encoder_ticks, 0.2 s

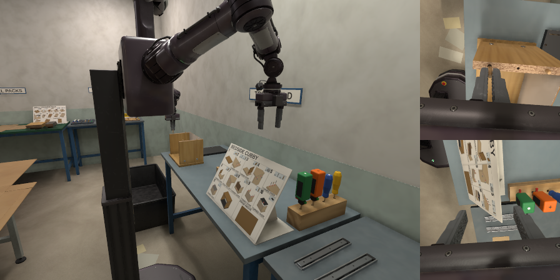R joints 131 56 -129 111 -79 19 50, 447 -288 412, 0 0 -100, 100 0 0, 70. L joints 76 74 -108 34 -67 24 -35, 334 737 225, 0 0 -100, 100 0 0, 6. Torso joints 927. Base. Camera -90 -929 556, 40 88 -24, 91 -41 0
3540,2683,582,3315,1150,2266,2616,70,2908,2891,819,2430,1282,2319,1650,6,927,0,0,2048

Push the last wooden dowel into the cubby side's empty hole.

3540,2683,582,3315,1150,2266,2616,70,2893,2887,822,2429,1295,2325,1657,0,927,0,0,2048
